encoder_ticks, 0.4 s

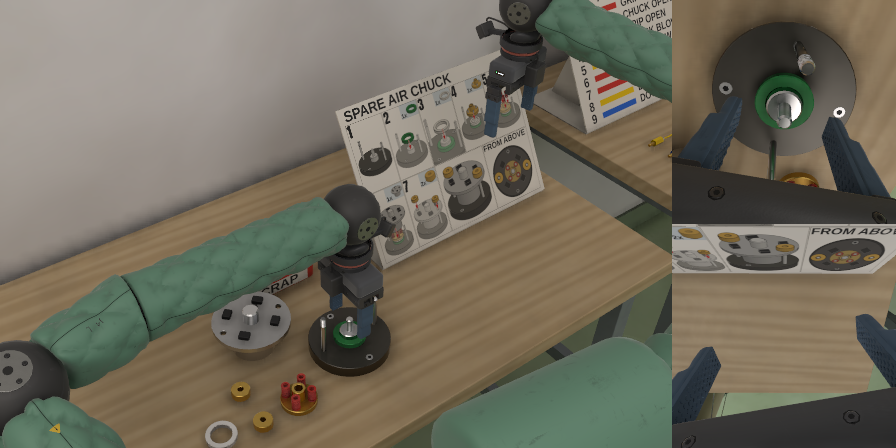R joints 18 110 1 103 113 -104 13, 532 -681 245, 0 0 -100, 0 -100 0, 110. L joints 106 5 -89 106 106 -88 -2, 535 -253 68, 0 0 -100, -97 23 0, 66. Torso joints 448. Camera -40 418 986, 52 -57 -64, -75 -67 -1
2257,3296,2060,3224,3337,863,2199,110,3257,2102,1037,3257,3253,1051,2023,66,448

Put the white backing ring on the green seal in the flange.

2255,3297,2061,3225,3338,864,2200,110,3286,2134,1070,3263,3293,1020,2008,61,448
